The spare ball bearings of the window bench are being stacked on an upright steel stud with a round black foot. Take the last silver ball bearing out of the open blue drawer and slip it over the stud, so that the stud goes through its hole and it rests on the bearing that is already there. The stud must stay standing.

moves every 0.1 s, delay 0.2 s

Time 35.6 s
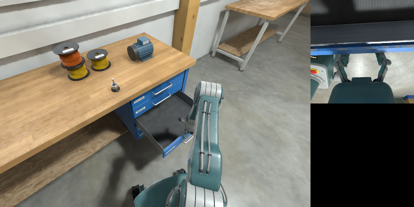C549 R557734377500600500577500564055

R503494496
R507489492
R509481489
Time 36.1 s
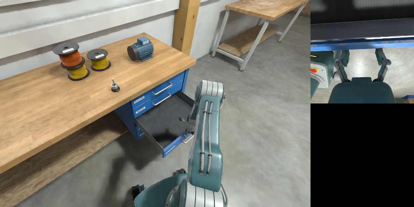C549 R559731375500600500577500564055

R503462495
R501463497
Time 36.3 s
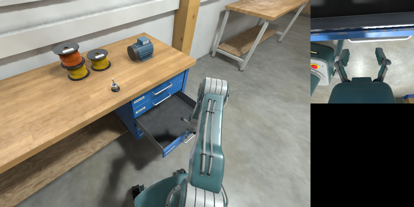C549 R561724372500600500577500563055

R501468498
R501475498
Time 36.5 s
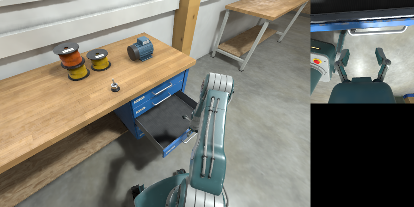C549 R561716371500600500577500563055

R501482499
R500490499
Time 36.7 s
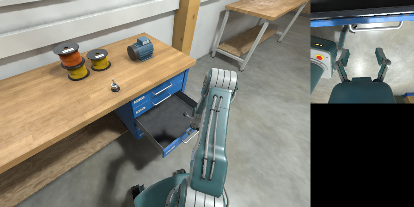C549 R562709371500600500577500563055

hold
hold
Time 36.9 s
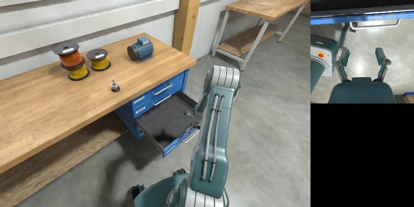C549 R562706371500600500577500563055

hold
hold
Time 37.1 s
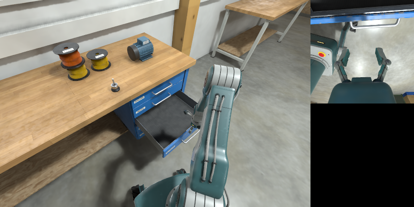C549 R562706371500600500577500563055

hold
hold
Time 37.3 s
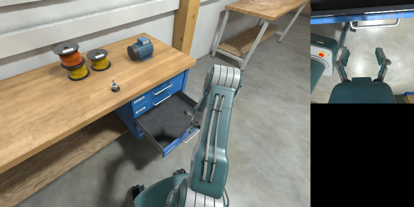C549 R562706371500600500577500563055

hold
hold
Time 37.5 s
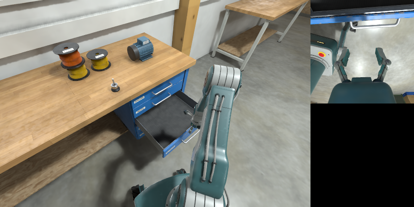C549 R562706371500600500577500563055

hold
hold
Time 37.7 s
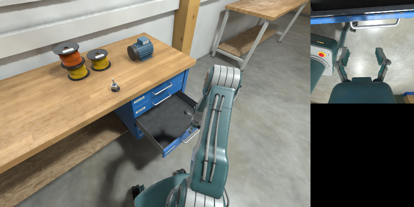C549 R562706371500600500577500563055

done
